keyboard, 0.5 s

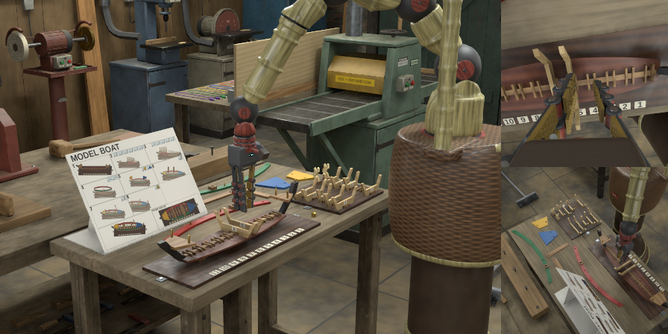R -17 727 2017, 1 100 1, 71 -1 71, 27. Camera 828, 0 29 96, 100 0 0

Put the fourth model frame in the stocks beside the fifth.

> d36 r12 w107 e24
